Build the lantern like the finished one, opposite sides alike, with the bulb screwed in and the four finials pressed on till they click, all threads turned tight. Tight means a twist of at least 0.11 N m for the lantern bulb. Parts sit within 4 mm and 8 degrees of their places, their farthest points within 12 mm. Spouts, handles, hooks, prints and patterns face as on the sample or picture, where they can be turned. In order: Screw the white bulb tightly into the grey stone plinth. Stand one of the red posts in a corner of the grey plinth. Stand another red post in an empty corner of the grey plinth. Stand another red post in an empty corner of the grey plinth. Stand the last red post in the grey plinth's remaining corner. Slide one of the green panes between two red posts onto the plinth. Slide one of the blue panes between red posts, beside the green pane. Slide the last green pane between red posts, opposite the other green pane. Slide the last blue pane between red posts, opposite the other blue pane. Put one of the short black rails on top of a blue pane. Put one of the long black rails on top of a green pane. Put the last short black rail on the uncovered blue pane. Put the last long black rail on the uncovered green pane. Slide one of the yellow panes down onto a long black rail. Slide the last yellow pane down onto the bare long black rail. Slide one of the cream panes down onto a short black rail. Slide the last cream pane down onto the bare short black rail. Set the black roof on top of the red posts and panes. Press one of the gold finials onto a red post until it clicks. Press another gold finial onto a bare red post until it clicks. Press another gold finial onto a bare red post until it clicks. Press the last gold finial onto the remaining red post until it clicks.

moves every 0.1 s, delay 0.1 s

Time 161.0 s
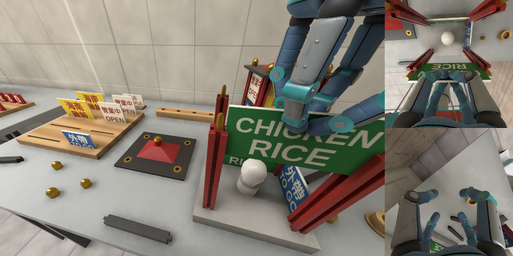C535 R620546276500600501400500507055t500466623i534500623m500534623r466500623e641456216 L527520278502600500587498549006t500509622i509500623m500490623r491500623e462461310 E515535

L500531499i487502493m499511494r514502492
L500531499i488502493m499510494r514502492
L500530500i488502493m499510494r514502492
L500530500i488502493m499510494r514502492
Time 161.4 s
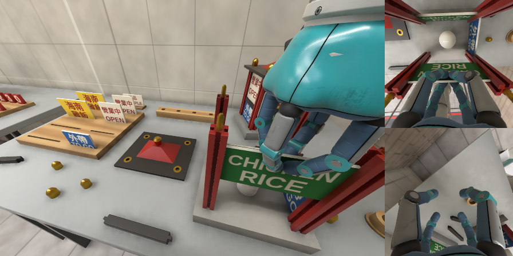C535 R620546276500600501400500507055t500466623i534500623m500534623r466500623e641456216 L527534278503600500587498549006t500509622i509500623m500490622r490500623e462469310 E515535

L500531499500499500500i488502493m499510495r514502492
L500531499i488502493m499510495r514502492
L500527499i488502493m499510495r514502492
L500521499i488502493m499511494r514502492
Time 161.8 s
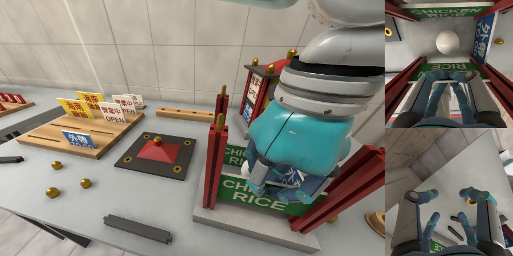C535 R620546276500600501400500507055t500466623i534500623m500534623r466500623e641456216 L527547278502600500587498550006t500509622i509500623m500490622r490500623e463477309 E515535

L500515500i488502493m499511494r514502492
L499511500i488502493m499511494r514502492
L500507499i488502493m499511494r514502492
L500502499i488502493m499511494r514502492
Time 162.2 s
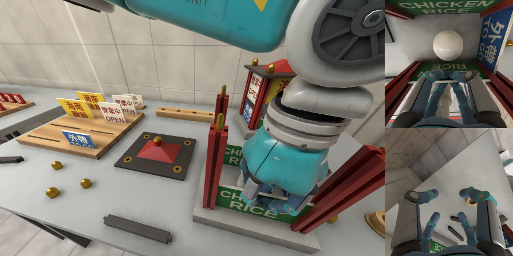C535 R620546276500600501400500507055t500466623i534500623m500534623r466500623e641456216 L527553278502600500587498550006t500509622i509500623m500490622r490500623e464480309 E515535

Li488502493m499511494r514502492
Li488502493m499511494r514502492
Li488502493m499511494r514502492
Lt500496498i494501497m499505497r507501496
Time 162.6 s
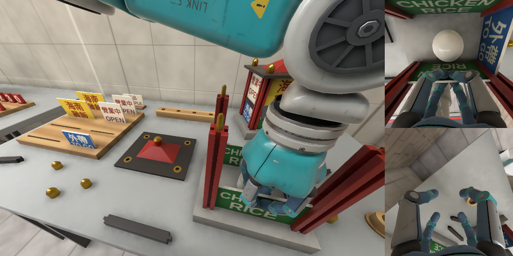C535 R620546276500600501400500507055t500466623i534500623m500534623r466500623e641456216 L527553278502600500587498550006t500509622i509500623m500490622r490500623e464480309 E515535

Lt500501500i499500500m500501500r501500500
Lt500501500i501500500m500499500r499500500
Lt500502500i503500500m500497500r497500500
Lt500503499i504500499m500496499r496500499
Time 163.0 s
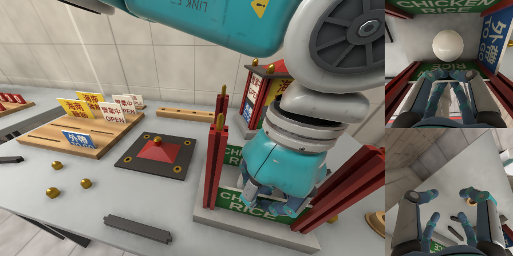C535 R620546276500600501400500507055t500466623i534500623m500534623r466500623e641456216 L527553278502600500587498550010t500512623i511500623m500488623r488500624e464480309 E515535

L500499499t500507500i508500500m500493500r492500500
Lt500507501i507500500r493500500
Lt500504501r495500500
Li502500500r498500500
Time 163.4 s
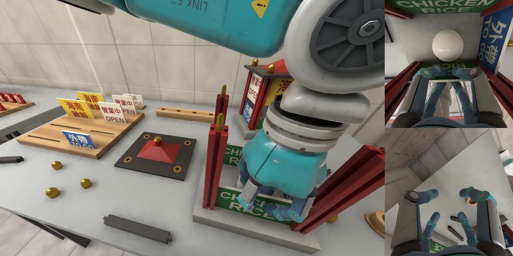C535 R620546276500600501400500507055t500466623i534500623m500534623r466500623e641456216 L527553278502600500587498550023t500518623i518500623m500482623r482500623e464480309 E515535

hold
L500495499
L500487499
L499475500
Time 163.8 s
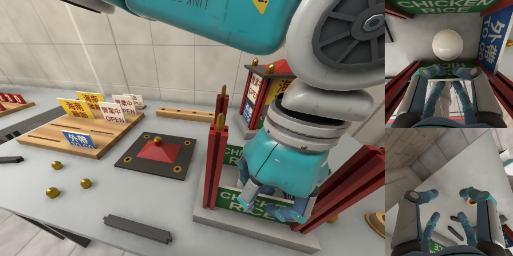C535 R620546276500600501400500507055t500466623i534500623m500534623r466500623e641456216 L527552278502600500587498550024t500518623i519500623m500481623r481500623e464480309 E515535

L499463501
L499453500
L500448500
L497447501
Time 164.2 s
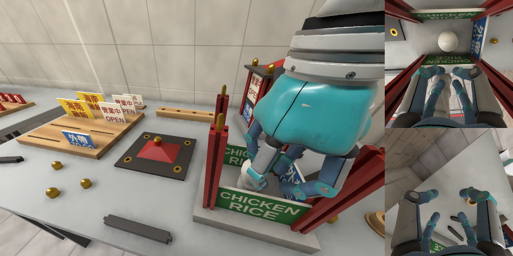C535 R620546276500600501400500507055t500466623i534500623m500534623r466500623e641456216 L527535278503600500587497550024t500518623i519500623m500481623r481500623e463472310 E515535

L492448503
L482453508t500502500i502500500m500498500r498500500
L471461513
L462474517
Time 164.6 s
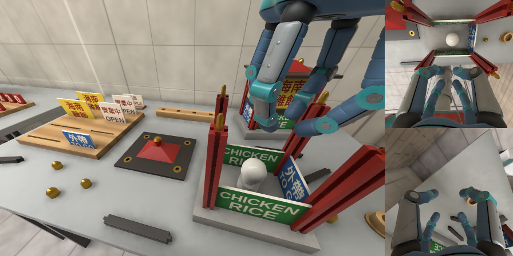C535 R620546276500600501400500507055t500466623i534500623m500534623r466500623e641456216 L520513281503600500586497550026t500520623i520500623m500480623r480500623e453457313 E515535

L456490520500499501500
L453502522
L453508522
L453510521
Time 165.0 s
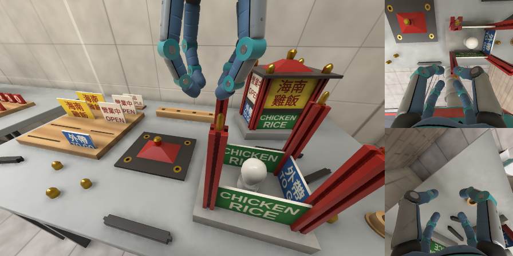C535 R620546276500600501400500507055t500466623i534500623m500534623r466500623e641456216 L500512291502600500586498551028t500520623i520500623m500479623r479500623e431457316 E515535

L454511521500499501500
L454511522e447504492
L454512522e447504488
L454512522e448504484
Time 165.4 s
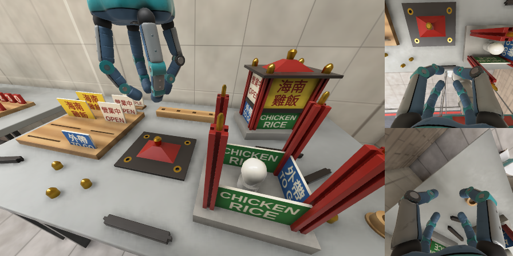C535 R620546276500600501400500507055t500466623i534500623m500534623r466500623e641456216 L480518301501600500586499552028t500520623i520500623m500479623r479500623e408460313 E515535

L455513523500499500500e452505481
L455513523e456503478
L455513522
L455513520
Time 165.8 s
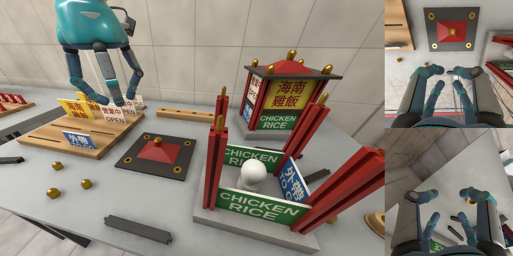C535 R620546276500600500400500507055t500466623i534500623m500534623r466500623e641456216 L460524310501600500585499552028t500520623i520500623m500479623r479500623e388461303 E515535

L454512519
L453513518500499500500
L452513517
L452512515
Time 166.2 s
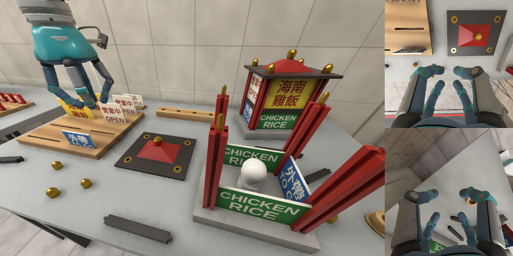C535 R620546276500600501400500507055t500466623i534500623m500534623r466500623e641456216 L439530319501600500585499553028t500520623i520500623m500479623r479500623e373461291 E515535

L452512513501499501500
L453512512
L455512512
L463510510
